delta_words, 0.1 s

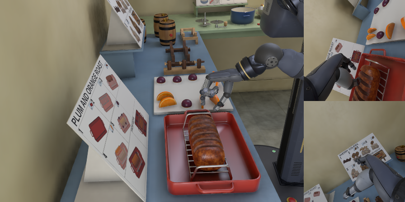R 134 161 1424, -53 35 -77, -83 -5 55, 96, tips 15 -12 123, 21 106 124, 4 106 125, -13 107 122, -28 104 102. L 153 455 757, -40 88 -27, 79 18 -58, 17, tips 15 -24 125, 15 -67 126, 6 -44 75, -10 -40 67, -21 -39 60. Base. Camera 591, -3 50 87, 100 6 0

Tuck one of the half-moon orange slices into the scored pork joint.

R right 0 L right 4 away 13 cw 9 close 15t501493498i501509498m500500498r500499499l500500499 B500500500
